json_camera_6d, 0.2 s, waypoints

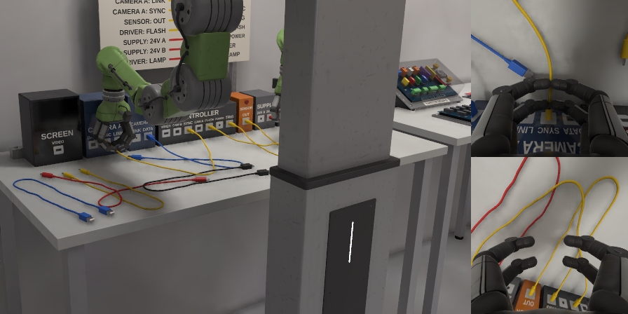R 161 -110 1931, -3 95 30, -48 25 -84, 40, tips 18 -28 131, 18 28 130, -18 28 131, -18 -28 131. L -348 -21 1750, -6 93 35, -80 16 -58, 0, tips 18 8 132, 18 -6 132, -18 -8 130, -18 8 130. Base. Camera 551, 2 -95 -30
{"right": {"position": [0.161, -0.110, 1.931], "rotation": [0.876, 0.173, -0.451, -0.481, 0.252, -0.839], "gripper": 0.040, "thumb": [0.018, -0.028, 0.131], "index": [0.018, 0.028, 0.130], "middle": [-0.018, 0.028, 0.131], "ring": [-0.018, -0.028, 0.131]}, "left": {"position": [-0.348, -0.021, 1.750], "rotation": [0.595, 0.316, -0.739, -0.802, 0.163, -0.575], "gripper": 0.000, "thumb": [0.018, 0.008, 0.132], "index": [0.018, -0.006, 0.132], "middle": [-0.018, -0.008, 0.130], "ring": [-0.018, 0.008, 0.130]}, "base": [0.000, 0.000, 0.000]}

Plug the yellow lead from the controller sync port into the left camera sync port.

{"right": {"position": [0.161, -0.111, 1.931], "rotation": [0.874, 0.172, -0.455, -0.485, 0.249, -0.838], "gripper": 0.041, "thumb": [0.018, -0.028, 0.131], "index": [0.018, 0.028, 0.130], "middle": [-0.018, 0.028, 0.131], "ring": [-0.018, -0.028, 0.131]}, "left": {"position": [-0.347, -0.020, 1.750], "rotation": [0.595, 0.314, -0.740, -0.801, 0.164, -0.576], "gripper": 0.001, "thumb": [0.018, 0.013, 0.130], "index": [0.018, -0.010, 0.129], "middle": [-0.018, -0.013, 0.129], "ring": [-0.018, 0.013, 0.129]}, "base": [0.000, 0.001, 0.000]}
